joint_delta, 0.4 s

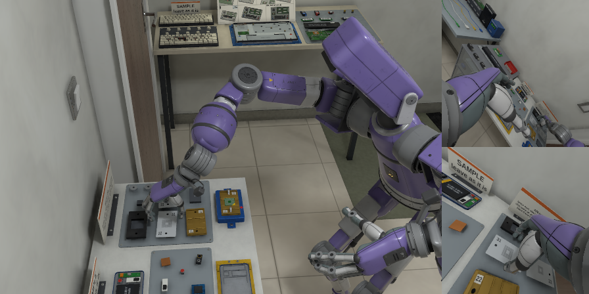R joints 141 34 -122 78 -110 63 -96, 685 -243 44, -1 -1 -100, 85 -52 0, 63, tips 15 8 125, 23 86 126, 6 86 125, -10 40 66. L joints 92 50 -3 104 84 -89 88, 547 232 342, 18 -93 -31, -91 -28 31, 96, tips 15 12 123, 21 -106 124, 4 -106 125, -13 -107 122. Torso joints 311. Base. Camera 1032 613 1029, -41 -66 -63, -85 53 -1

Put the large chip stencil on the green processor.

R489504499501490483501501t500500500i500500500m500500500r500500500 B500500500
